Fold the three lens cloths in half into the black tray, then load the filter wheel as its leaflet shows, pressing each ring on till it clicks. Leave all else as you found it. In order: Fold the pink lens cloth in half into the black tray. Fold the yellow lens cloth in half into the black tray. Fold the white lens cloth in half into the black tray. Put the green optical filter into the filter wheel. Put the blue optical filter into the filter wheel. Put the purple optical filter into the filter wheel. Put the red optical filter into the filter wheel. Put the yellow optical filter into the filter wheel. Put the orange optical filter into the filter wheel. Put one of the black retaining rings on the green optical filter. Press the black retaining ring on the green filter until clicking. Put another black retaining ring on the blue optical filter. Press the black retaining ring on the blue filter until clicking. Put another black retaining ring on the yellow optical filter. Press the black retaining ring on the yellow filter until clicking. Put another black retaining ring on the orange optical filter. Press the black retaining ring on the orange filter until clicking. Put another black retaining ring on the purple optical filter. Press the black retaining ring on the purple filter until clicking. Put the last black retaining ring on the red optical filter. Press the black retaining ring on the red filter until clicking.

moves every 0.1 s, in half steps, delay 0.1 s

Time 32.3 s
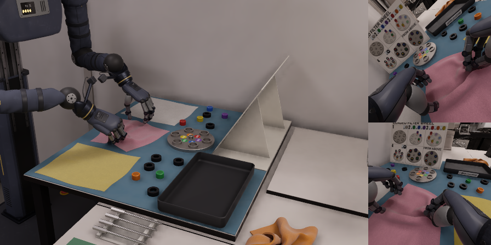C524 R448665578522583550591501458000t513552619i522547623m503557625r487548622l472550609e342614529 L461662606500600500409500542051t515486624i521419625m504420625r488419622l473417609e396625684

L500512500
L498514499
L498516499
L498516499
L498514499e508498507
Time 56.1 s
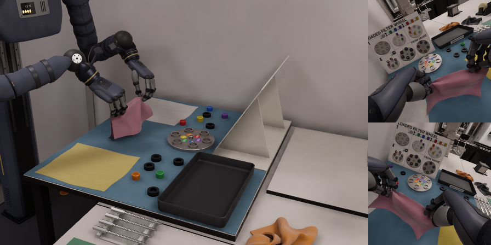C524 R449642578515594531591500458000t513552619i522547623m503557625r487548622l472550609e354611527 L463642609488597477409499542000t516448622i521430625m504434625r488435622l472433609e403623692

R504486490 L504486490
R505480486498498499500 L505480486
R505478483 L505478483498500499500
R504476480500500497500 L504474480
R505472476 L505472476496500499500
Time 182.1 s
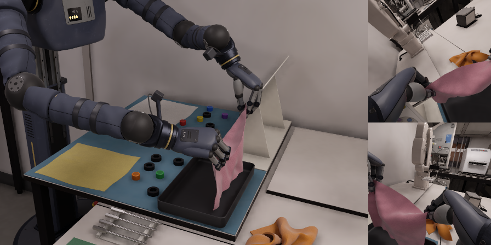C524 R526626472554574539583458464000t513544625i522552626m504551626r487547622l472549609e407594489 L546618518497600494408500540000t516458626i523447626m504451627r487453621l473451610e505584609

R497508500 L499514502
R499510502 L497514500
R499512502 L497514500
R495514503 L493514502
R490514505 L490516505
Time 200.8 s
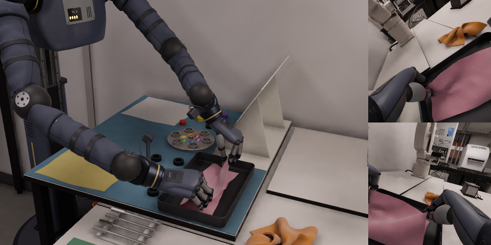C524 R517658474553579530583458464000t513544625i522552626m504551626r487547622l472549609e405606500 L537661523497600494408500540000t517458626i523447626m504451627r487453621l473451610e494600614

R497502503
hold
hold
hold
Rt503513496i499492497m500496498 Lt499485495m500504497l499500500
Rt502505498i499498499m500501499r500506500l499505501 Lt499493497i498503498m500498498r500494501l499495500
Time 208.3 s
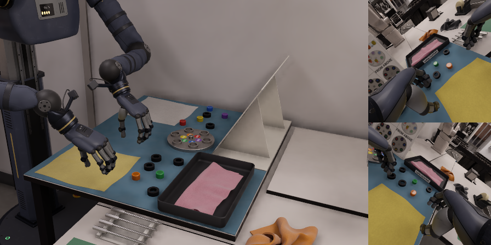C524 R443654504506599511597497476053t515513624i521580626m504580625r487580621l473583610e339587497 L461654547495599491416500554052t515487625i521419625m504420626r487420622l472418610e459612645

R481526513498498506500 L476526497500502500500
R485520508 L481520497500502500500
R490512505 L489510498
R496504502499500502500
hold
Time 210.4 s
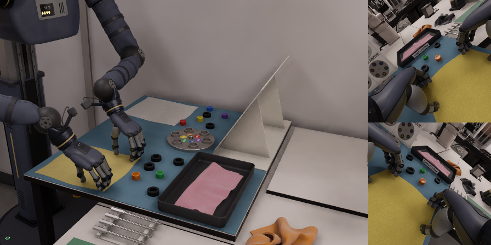C524 R440668506503599510597500477053t515513624i521580626m504580625r487580621l473583610e340591499 L457668545494599491416500554052t515487625i521419625m504420626r487420622l472418610e454615643

R502506501 L498508499
R499508502 L498510499
R499510502 L497512500m500499500
Rm501502501 L497512500
Lt500499500
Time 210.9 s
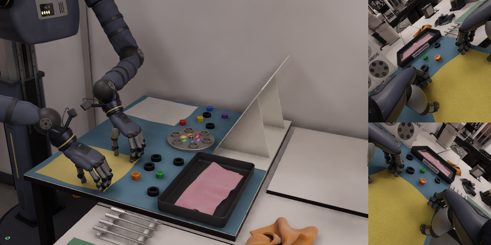C524 R440668506503600509597499477053t515513624i521580626m504579625r487580621l473583610e341592500 L457668545495599491416501554052t515487624i521419625m503420624r487420622l472418610e453615643

Rt500501500 Lm501499501
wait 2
Rt500505500i500495500m500496501r500495500l500497500 Lt500495500i500505500m501504501r500505500l500503500
hold
Rt500505500i500495500r500495500l500497500 L500510500i500505500r500505500l500503500
Rt500505500i500494500m500495500r500495500l500497500 Lt500495500i500505500m500504501r500506500l500503500
R497510503i500494500r500495500l500497500 Lt500495500i500505500m500505500r500506500l500503500
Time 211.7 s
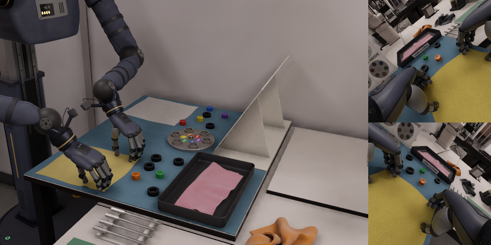C524 R441668506504600509597498477044t515517625i521574626m504577625r487574621l473579610e341592500 L457668545495599491416501554047t515485625i521426625m504421625r488426622l472422610e453615643

Rt500505500i500494500m501500500r500495500l500497500 Lt500495500i500505500m501500500r500506500l500504500
Rt500505500i500494500r500495500l500497500 Lt500494500i500505500m501500500r500506500l500504500
Rt500506500i500494500r500495500l500497500 L499510502i500505500r500506500l500504500
Rt500506500i500494500m500500501r500495500l500497500 Lt501494499i500505500r500506500l500504500
Rt500507500i500494500r500495500l500497500 Lt501493499i500505500m500500501r500506500l501505500
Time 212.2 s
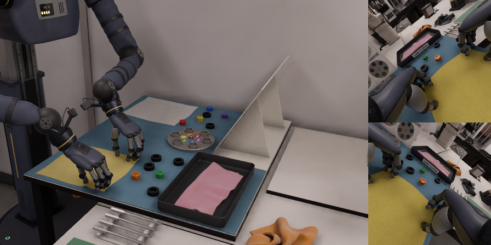C524 R440668506503600509597499477037t515519625i521563626m504579625r487565621l472574610e341592500 L457668545495599491416501554039t515481625i521435625m504420625r488437622l472428610e453615642

R499508502t500508499i500494499r500495500l500496500 Lt501498499i500505500r500506500l501505500
Rt500503499i500494499r500495500l500496500 Li500505500r500506500l500505500
Ri500495500r500495500l500495500 Lt500502500i500505500r500506500l500506500
Ri500496500m500501500r500495500l500495500 Li500505500r500506499l500506500
Ri500496500m500501500r500495500l500494500 Li500505500r500506499l500506500
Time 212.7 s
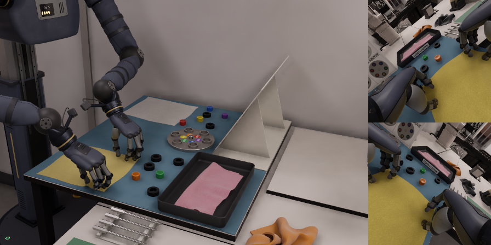C524 R440668506503600509597499477030t515523624i521556625m504578625r487558621l472568610e341592500 L457668545495599491416501554033t515480624i521442626m504422625r487446622l472437610e453615643

Ri500495500r500495500l500494500 L499510502i500505500r500506500l500506500
Ri500496500r500495500l500494500 Li500506500r500505500l500506500
R499508502i500495499r500495500l500494500 Li500506500r500504500l500506500
Ri500495499r500495500l500494500 Li500506499l500506499
Rt500505500i500499500m500500501r500508500l500502500 Lt500497500i500502499m500500501r500492500l500501500
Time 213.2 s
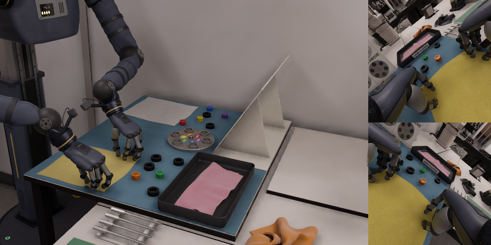C524 R440668506503600509597499477026t515523624i521549625m504579624r487550622l472558610e341592500 L457668545495599491416501554029t515480624i521450626m504421625r487453622l472446609e453615643

Rt500509499i499498499m500498501 L499512502t500492499i499503498m500502500r500488500l500493500
R499510502t501513498i499495498m500497500r500507500l501503499 Lt500487498i499504498m500503500r500490500
Rt501511498i500497499m500495500r501500500l500499499
Rt500508498i500499499m501495500l500497500 L499510502m500504500l500499500
R496508502r500498500 Lt500497500i500502500m500504501r500501500l500501500
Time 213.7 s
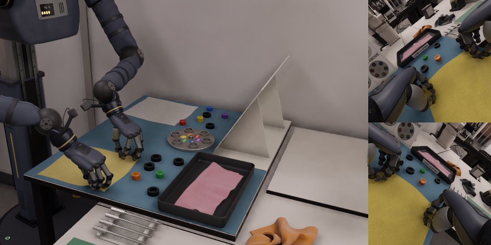C524 R441668506504600509597498477012t515533623i521544624m504577624r488557622l472560609e341592500 L457668545496599491416501554014t515468622i520455623m504422624r487441622l472440610e453615643

Rl500498500 Lr500502500
R500500500500500500500t501504499i500497499r500499500 L500500500500500500500t500498500i500503499m500504501r500502500l501502500
Rm500496500r500499500 Lt501496499i500504498m500505500r500503500l501503500
Lm500505499r500503500
Lt501495499m500504500l500502500
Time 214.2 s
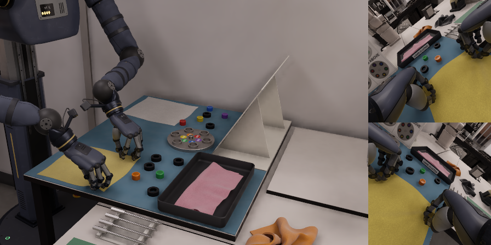C524 R441668506504600509597498477010t515535623i521545624m504574624r488556622l472558609e341592500 L457668544496599490416502554010t515467623i521456623m504426625r487445622l473443610e453615643

Rm500498500
hold
Rt501504499l500499500 L500502500i499503499
Rr500499500 Ll500501500
Rt501505499 Lm500502499r500501500
Lt501495499m500503499r500502500l500502500
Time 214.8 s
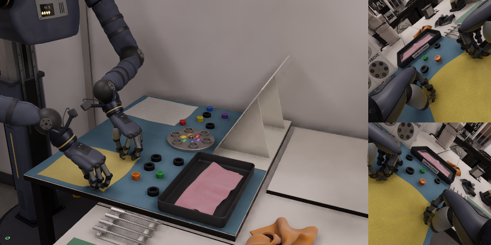C524 R441668506504600509597498477009t515535623i521545624m504573625r488555622l472557609e341592500 L457668544496599491416502554008t515466623i521455624m504429624r487447622l472445610e453615643

Lm500503500
Rm500498500
hold
Lt501495499
Lr500501500
Rr500499500 Lm500502500
Lt501494499l500501500
hold
Lm500503499
Lt501494498r500501500l500501500
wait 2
R500494500t500502499i499500500m499500500r500503500l500502501 L500494500t501497499i500501500m500500501r500497501l499497500
R500488500t500492501i501514503m500504500r499513501l498512502 L500488500t500508501i501485503m500494501r500491501l498488502
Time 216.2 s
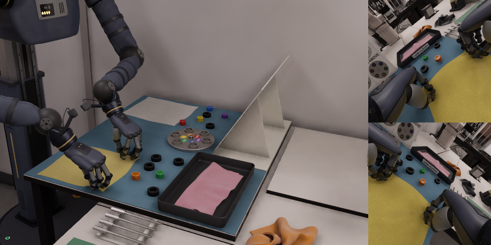C524 R441668506504600509597498477009t515535623i521545624m504572625r488554622l472557609e340592500 L457668544496599491416501554006t515464623i521455624m504432624r487450622l472448610e453615643

R501488498500498500500t500480502i501530503m500509501r500524501l499521501 L500486500501502498500t500521501i501471503m500488501r499474501l500478502
R500492500497496500500t500477501i500531501m500510500l501522499 L500490500503504500500t500524501i501465502m500487500r500471500l500477500
R499496502495492503500i499519499m500507500r501511499l502516499 L500496500504508498500i500476498r501480499l501484499
R500498503495490503500t500492500i499512498m500503500r500508499l501509499 L498498499505510497500i499488498r501490499l501488498
R500498503493488502500i500506499r500506499 L497498500508512497500
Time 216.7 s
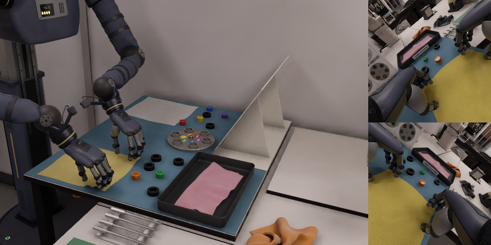C524 R441666506502600507598499481053t515513624i521578626m504582625r488578622l472583610e341590499 L457666545496600493419501558054t515488624i522420626m504418625r488419622l471420611e455614642

R497498503492488503500 L496498502508512497500
R497498503492488503500 L494498500507512498500
R499498504492488503500 L494500500507512498500
R499500504492488503500 L497500500505512497500
R500500503495490503500 L498500499505512497500
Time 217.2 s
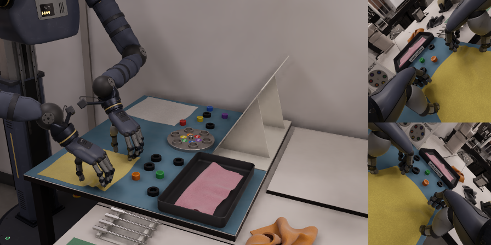C524 R440666507499600499600501492057t515510625i521583625m504583625r488583621l472586609e342589498 L456666545499600500425499567057t515490624i521418626m504417625r488416622l472415610e456612641

R500502503496494502500 L500502500504508498500
R500506500 L500504500
R499510502 L499508502
R500510500 L499510502
L500508500
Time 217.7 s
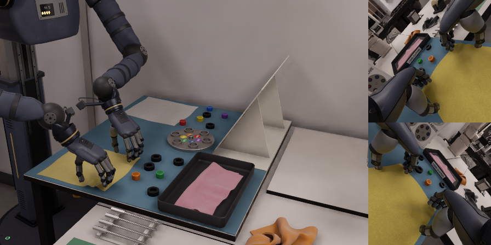C524 R440667507498600497600502496057t515510625i521583625m504583625r488583621l472586609e343590498 L456667545500600503429498570057t515490624i521418626m504417625r488416622l472415610e457612640

R500502500
L500500500
hold
R500500500
R500502500 L500502500
R500506500 L500506500
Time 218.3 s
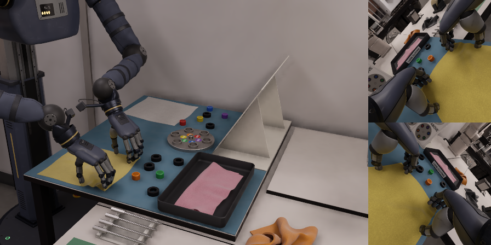C524 R440668507498600497600502496057t515510625i521583625m504583625r488583621l472586609e343590498 L456668545500600503428498570057t515490624i521418626m504417625r488416622l472415610e456612640

R500508500 L500508500
L499510502
Li501499500
R500508500
R498510499i500501501 Li501499500
Li501498500
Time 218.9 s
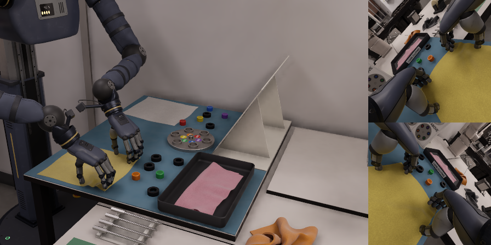C524 R440668507499600497600501496057t515510625i521582625m504582625r488583621l472586609e343590499 L456668545501600502428499570057t515490624i521418625m504417625r488416622l472415610e456613640

R497510500 Lm501500500
Ri500502500
Lm501500501
Ri500503500 L500510500
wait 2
Rt500504500i500497500m500496500r500496500l501497500 Lt500495500i500504500m500504500r500504500l500503500
Rt500505500i500495500m500495500r500495500l501496500 Li500505500m500505500r500505500l500504500
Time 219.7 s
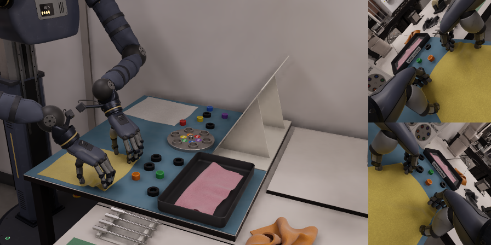C524 R440668507500600497600500496055t515512625i521581625m504581625r488581621l473583610e343591499 L456668545501600501428500570054t515488624i521418625m504418625r488419622l472417610e456613640

Rm500495500r500495500l500496500 L500508500t500495500r500505500
Rt500505500i500495500m500495500r500495500l500496500 Lt500496500i500505500m500505500r500505500l500503500
Rm500495500r500495500l500497500 L497510503t500496500i500505500m500505500r500506500l500504500
R496512499t500504500i500495500m500495500r500495500l500496500 Lt500496500r500506500
Rt500505500m500495500r500495500l500496500 Lt500496500i500505500m500505500r500506500l500504500
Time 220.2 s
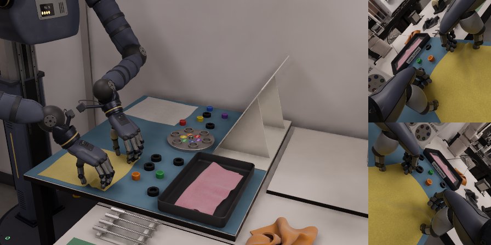C524 R441668507500600497600500496048t515514625i521580625m504574625r488574621l473578610e343591499 L456668544501600501428500570047t515482624i521420625m504421625r488426622l472422610e456613640

R496510499m500495500r500495500 Lt500496500m500505500r500506500l500504500
Ri501500500m500495500r500495500l500496500 Lt500496500i500501500m500505500r500506500l500504500
Rt500506499m500495500r500495500l500496500 Lt500496500m500505500r500506500l500504500
Rm500495500r500495500l500496500 Lt500496500m500501500r500506500l500505500
Rt500506500m500495500r500495500l500496500 Lt500496500r500506500l500505500
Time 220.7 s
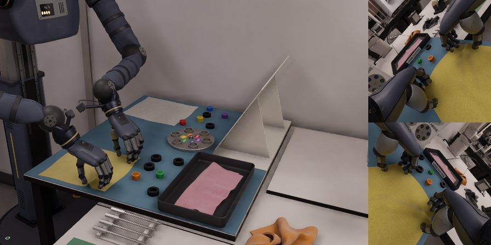C524 R440668507499600497600500496040t515519624i521581625m504566625r488566621l472572610e343590499 L456668544501600501428500570041t515477625i521420625m504422626r488436622l472429610e456613640

Rt500505500m500495500r500495500l500495500 Lt500495500m500501500r500506499l501505500
Rt500505500m500495500r500495500l500495500 Lt500495500i501500500m500501500r500506499l501506500
Rt500506500m500495500r500495500l500494500 Lt500494500m500501500r500506500l500506500
Rt500506500i500499500m500495500r500495500l500494500 Lt500493500m500501500l500506500
Rt500507500m500495500r500495500l500494500 Lt500493499m500501500r500505500l500506500
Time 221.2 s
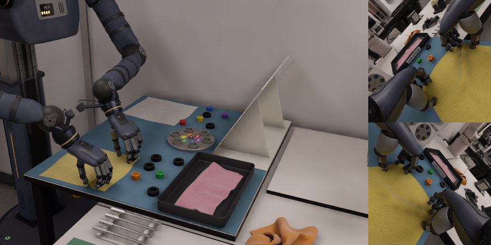C524 R440668507499600497600501496033t515522625i521582625m504558625r488558622l472563610e343590499 L456668545500600502428499570040t515474625i521419625m504420625r488445622l472438610e456613640

Rt500502499i499500500m500495500r500495500l500494500 Lt500495499i500502500r499488501l500489500
Rm500495500r500495500l500494500 Lt501490498i499505500m500504500r500480500l500484500
Ri500499500m500495500r500495500l500494500 Lt501488497i499507500m500505500
R498508499t500501500m500494500r500495500l500494500 Ll500495499
Rr500495500l501494500 Lt500494498i500506499m501504499r500499500l500500499
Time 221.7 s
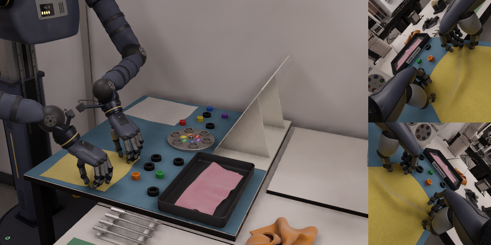C524 R441668507499600497600501496027t515524624i521581625m504550626r488550622l472554610e343590499 L456668544501600501429499570025t516462623i521422626m503422625r488427622l472424609e456613640

R496510499t500506499i500497500m500499499r500510500l501508499 Lr500501500
R500500500500500500500t501511498i500494500m500499498r500510500l501509499 L500500500500500500500t499504502i500501500m500505500r500506500l500505500
Rt501512498i500493500m500498499 Li500500501l500506500
Ri500494500l500502500 L501500498i500499500m500504500r500506500l500506500
Rt500506499i500496500m500497500r500499500l500499500 Lt500500501m500504500r500506500l500505500
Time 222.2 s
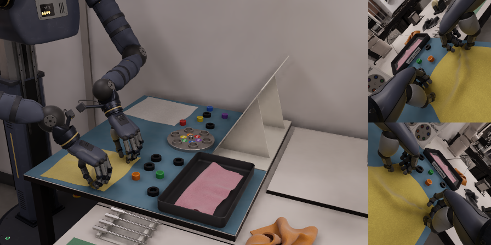C524 R441668507499600497600501496010t516535622i521574625m504547625r488558622l473561609e343591499 L456668544501600501429500570023t515464624i521423625m504429625r488434622l472432609e456613640

R500500500i500496499m500497499r500498500l500497500 Lt500498500m500504500r500506500l500505500
Rt500504499r500497500 Lm500504500r500506500l500505500
Ri500497500l500498500 Lt500497500m500504500r500506500l500505500
Rt500504499r500498500 Lm500504500r500506500l500505500
Rl500499500 Lt500497500m500504500r500506500l500505500
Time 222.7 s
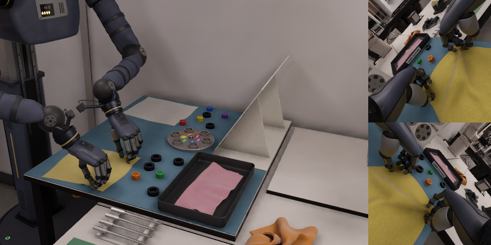C524 R441668507499600497600501496006t516537622i521570625m503546625r488555622l473557609e343590499 L456668544501600501429499570018t515462624i521422625m504435625r488443622l472439609e456613640

Ri500499500r500499500l500498500 Lt500497500m500504500r500506500l501505500
Rt500504499i500499500r500499500 Lt500503500i500509500m500497500r500498500l500498501
L500494500t500521500i500503500m500488500r500480500l500485501
Ri500499500r500499500 L500484500t500532499i500493500m500482500r500473500l499478501
Rm501497499 L500484500t500527499i500487500m500484500r500474499l500481500
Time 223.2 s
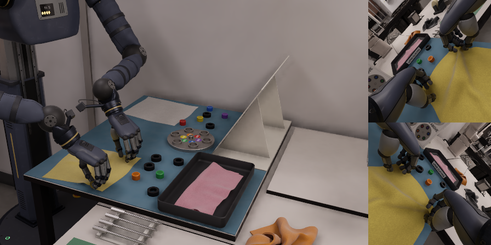C524 R441668507499600497600501496004t517539622i521569625m503546625r488554622l473555609e343590499 L456667544501600501429500570038t515478625i521424625m504426625r487429622l472428610e456612640

Rt499504499 L499492502502500501500t500514499m500488500l501487499
Ri500499500r500499500l500499500 L499498502503500503500t500505500l502493499
L497500500503502503500i500499500l501495499
L496500502l500496500
L497500503500502503500
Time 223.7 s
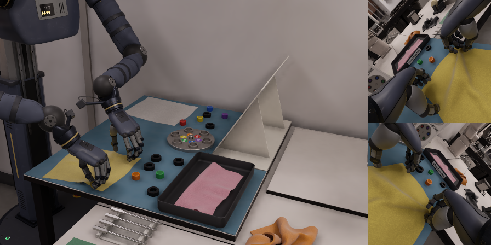C524 R441668507499600497600501496004t517539622i521568625m504547625r488553622l473555609e343590498 L456666544499600503429497571063t515493624i521414625m504414625r487414621l473413609e457612640

L497500503502500504500
L497500503503500503500
Ll500498499
L500504500502500501500
L500510500
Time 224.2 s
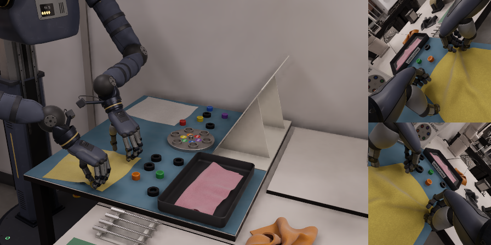C524 R441668507499600497600501496004t517539622i521568625m504547625r488553622l473554609e343590499 L455666545497600505429495571063t515493624i521414625m504414625r487414621l473413610e457612640

L500512500
L500510500l499498499
hold
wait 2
L499502502
L499506502
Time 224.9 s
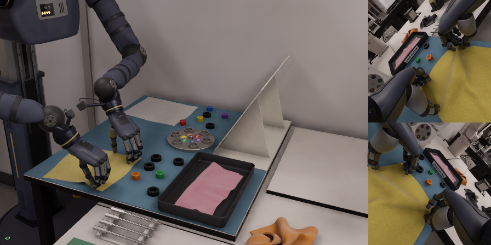C524 R441668507499600497600501496004t517539622i521568625m504547625r488553622l473554609e343590499 L455668545497600505429494571063t515493624i521414625m504414625r487414621l473415610e456612640

L500508500
L499512502
Rt499504499 L499512502
hold
Ri500499500
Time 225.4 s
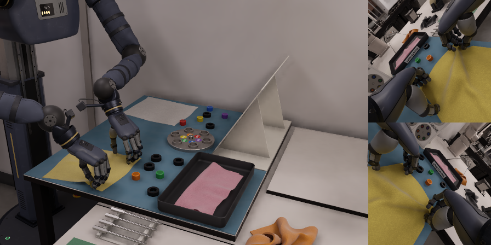C524 R440668507499600497600501496003t517539623i521567625m504547626r488552622l473554609e343590499 L455668545498600503429496571063t515493624i521415625m504415625r487414621l473415610e456613640

Rr500499500 Lm501499501
Rt499504499l500499500 L499510502
Li501499501
Rt499505499
L499510502
Rr500499500
Ri500499499l500499500 Lm500498501
Rt499505498
Ri500499500 L499510502503502503500t500492500i500506500m500506500r500507500l499501499
Lt500487500i500511500m500512500r500512500l499507499
Lt500487500m500512500r500512500
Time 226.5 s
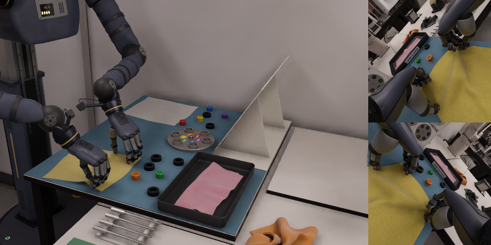C524 R441668507499600497600501496002t517540623i521566624m504547626r488551622l472553609e343590499 L455668544498600503430496571053t515486624i521417626m504418626r487421621l473418611e456612640

Lt500489500i500507500m500512500r500512500
Lt500491500i500498499m500513499r500512500l500507499
Lt500491500m500512499r500510500l500511500
Lt500492500m500505500r500505500l500512500
Lt500497500m500503500r500503500l500505500
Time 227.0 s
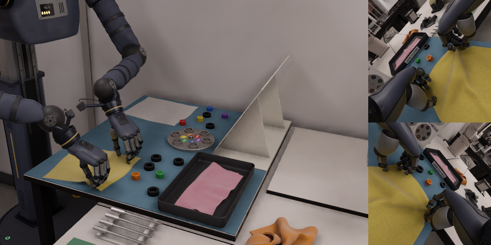C524 R441668507499600497600501496002t517540623i521565625m504547626r488551622l472553609e343590499 L455668545498600503430496571029t515470624i520415625m504437625r487437622l472432609e456613640

L499510502t500497500r500501500l500504500
Lt501495498i500505500r500495500l500496500
Lt502484495i500511500m500504499l500497500
L499512504t503476490i500517499m500507497r500496500
Lt502480492i500517499
Lt498514505i501500501m500497502r500502500l500502500
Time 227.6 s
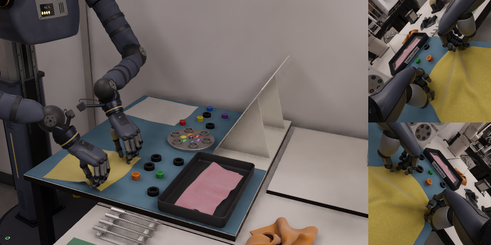C524 R441668507499600497600501496002t517540623i521565625m504547626r488551622l472553609e343590499 L456668544498600503430497571003t517450617i520420625m504443623r487433622l472431609e456612640

R500500500 L500500500500500500500t498514506i501503500m500498502
L500500500t499501501i500509499m500502500r500502500
Lt502480491i500515497m500507497
Li500512498m500506498r500502500l501502500
Lt502488495i500507499m501505499r500503500l501503500
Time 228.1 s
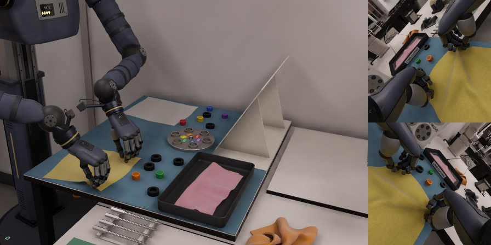C524 R441668507499600497600501496002t517540623i521565625m504547626r488551622l472553609e343590498 L456668544498600503430497571000t517444615i521434623m504447622r487436622l472434609e456613640

L500496500t500498500i500502500m500501500r500501500l500501500
L500488500t499517506i500494501m500490502r500492501l499492501
L500486500t498533509i500485502m500477503r500486501l499482501
L500490500t498542508i500482502m500474503r500481500l500484500
L499496502498500499500t499533504m500482501r500486499l501489499
